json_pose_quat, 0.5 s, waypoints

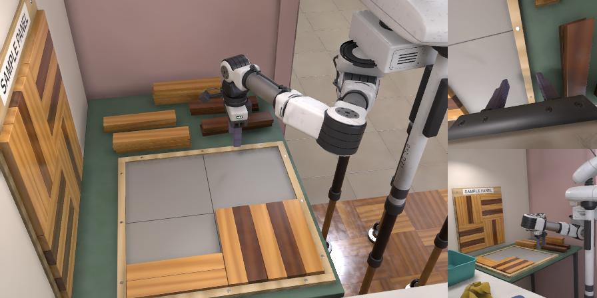R 584 -44 70, 1 4 -100, -8 -100 -4, 57. Base. Camera 904 984 977, -20 -72 -67, -96 27 0
{"arm": {"position": [0.584, -0.044, 0.070], "rotation": [0.020, -0.999, 0.040, -0.003], "gripper": 0.057}, "base": [0.000, 0.000, 0.000]}

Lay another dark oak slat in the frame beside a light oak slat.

{"arm": {"position": [0.517, -0.155, 0.067], "rotation": [0.002, -0.999, 0.036, 0.000]}}
